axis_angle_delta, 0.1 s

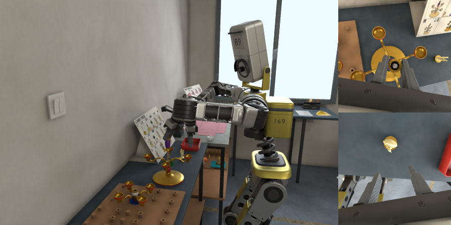R 387 -204 112, 1 0 -100, 30 -95 0, 54. L 460 53 235, 47 -19 -86, -38 -92 0, 25. Base. Camera 126 1268 674, 25 -94 -24, -97 -25 -1

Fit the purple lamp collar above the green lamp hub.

right position: 0.0 0.0 0.0
left position: -0.1 0.0 -3.1; gripper: 0.0
base: 0.0 0.0 0.0
